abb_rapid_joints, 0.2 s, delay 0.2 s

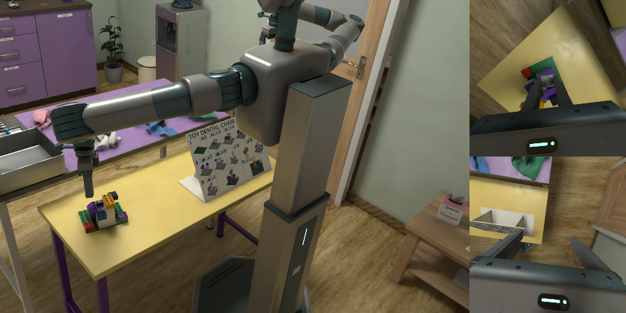R joints 106 76 -89 124 -78 101 -131, 444 -420 466, 0 0 -100, 0 -100 0, 128. L joints 74 74 -109 104 76 -58 95, 461 510 122, 0 0 -100, 87 -50 0, 31. Torso joints 823. Base. Camera -763 1055 1134, 57 -62 -54, -69 -72 9
T_ROB_R: MoveAbsJ [105.7,75.9,-89.4,123.7,-77.9,100.9,-131.0], vmax, fine, tool0;
T_ROB_R: g_MoveTo 128.0;
T_ROB_L: MoveAbsJ [74.1,74.2,-109.1,103.8,75.7,-57.7,94.8], vmax, fine, tool0;
T_ROB_L: g_MoveTo 30.6;
Set_torso [823.1];
Set_base [0.0,0.0,0.0];

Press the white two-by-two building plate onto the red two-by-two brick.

T_ROB_R: MoveAbsJ [105.6,75.8,-89.5,123.5,-78.0,100.9,-131.1], vmax, fine, tool0;
T_ROB_L: MoveAbsJ [67.3,79.5,-110.4,103.0,73.3,-49.8,105.5], vmax, fine, tool0;
T_ROB_L: g_MoveTo 20.7;
